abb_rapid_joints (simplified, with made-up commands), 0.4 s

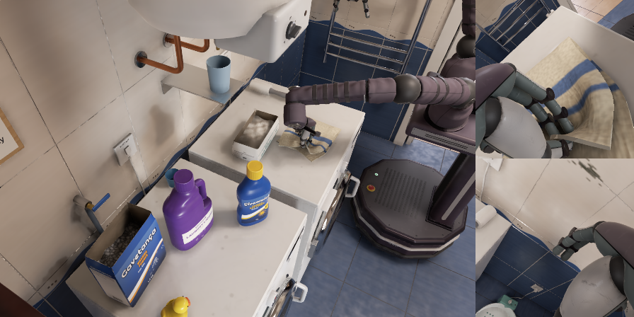R joints -31 20 19 92 -52 65 63, 562 51 1223, 0 0 -100, 100 0 0, 114, tips 15 -25 137, 23 109 141, 6 109 141, -9 32 70, -22 32 63. L joints 53 49 38 59 -12 90 -117, 527 530 872, 0 -3 -100, 9 100 -3, 0, tips 15 -29 141, 25 -44 141, 5 -44 141, -9 -32 67, -22 -32 60. Torso joints 506. Camera 244 1578 1899, 34 -59 -73, -87 -50 0
T_ROB_R: MoveAbsJ [-31.4,20.4,18.5,92.3,-52.0,64.7,63.3], v10, fine, tool0;
T_ROB_R: g_MoveTo 114.2;
T_ROB_R: Set_thumb [15.1,-24.7,137.3];
T_ROB_R: Set_index [23.2,109.1,140.7];
T_ROB_R: Set_middle [6.2,109.5,140.6];
T_ROB_R: Set_ring [-9.1,32.3,69.9];
T_ROB_R: Set_little [-22.3,32.0,63.0];
T_ROB_L: MoveAbsJ [53.3,49.0,38.4,58.6,-12.3,89.9,-116.7], v10, fine, tool0;
T_ROB_L: g_MoveTo 0.4;
T_ROB_L: Set_thumb [15.1,-28.9,140.6];
T_ROB_L: Set_index [24.8,-44.3,141.3];
T_ROB_L: Set_middle [4.5,-44.3,141.0];
T_ROB_L: Set_ring [-8.9,-32.3,67.3];
T_ROB_L: Set_little [-22.4,-31.9,60.4];
Set_torso [506.3];

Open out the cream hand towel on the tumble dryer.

T_ROB_R: Set_thumb [15.1,-24.4,137.4];
T_ROB_R: Set_index [23.1,109.2,140.6];
T_ROB_R: Set_middle [5.9,109.5,140.6];
T_ROB_R: Set_ring [-9.1,32.3,69.8];
T_ROB_R: Set_little [-22.3,32.0,62.9];
T_ROB_L: MoveAbsJ [53.3,49.2,38.3,58.6,-12.4,89.8,-116.8], v10, fine, tool0;
T_ROB_L: g_MoveTo 0.0;
T_ROB_L: Set_thumb [17.5,-59.7,129.7];
T_ROB_L: Set_index [18.7,-29.8,134.3];
T_ROB_L: Set_middle [5.1,-30.1,133.3];
T_ROB_L: Set_ring [-8.9,-33.7,61.8];
T_ROB_L: Set_little [-22.5,-33.7,55.5];
